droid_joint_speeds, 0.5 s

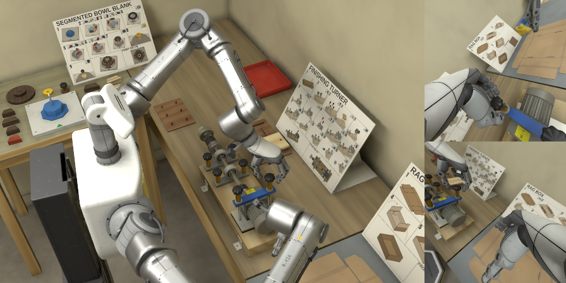R joints 53 89 -41 118 -80 64 -159, 477 -265 248, -22 12 -97, 89 43 -15, 104, tips 9 -10 133, 25 112 135, 6 113 135, -11 113 131. L joints 113 50 -101 118 -109 52 -103, 517 14 213, -1 2 -100, -90 44 1, 41, tips 14 -22 134, 25 -79 135, 7 -79 135, -11 -44 71. Torso joints 708. Base. Camera 127 -1173 1492, 14 73 -66, 96 -26 -9

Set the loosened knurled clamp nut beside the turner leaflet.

[0.00, 0.00, 0.00, 0.00, 0.00, 0.00, 0.00, 0.00, 0.000, 0.000, 0.000, 0.000, 0.000, 0.000, 0.000, 0.000, 0.000, 0.000, 0.000, 0.000, -0.01, 0.05, -0.05, -0.04, 0.12, -0.22, -0.41, 0.75, 0.002, -0.012, 0.000, 0.000, 0.019, 0.000, 0.000, 0.018, 0.000, 0.000, 0.000, 0.000, -0.001, 0.000, 0.000, 0.000]
